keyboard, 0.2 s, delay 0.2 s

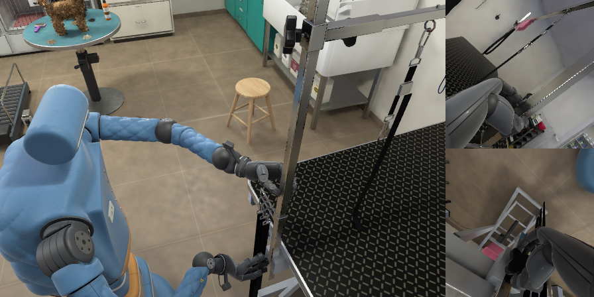R 119 1061 564, 94 0 33, -1 100 4, 47, tips 10 14 123, 26 76 124, 6 79 125, -15 72 121. L 159 700 589, 35 -2 -94, -94 2 -35, 19, tips 17 -30 123, 25 -65 125, 6 -65 124, -14 -65 121. Camera 1957, -1 68 73, 100 1 0

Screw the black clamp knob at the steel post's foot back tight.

R> r1 w1 i21 j8 x15 thumb 2 0 -1 L> x15
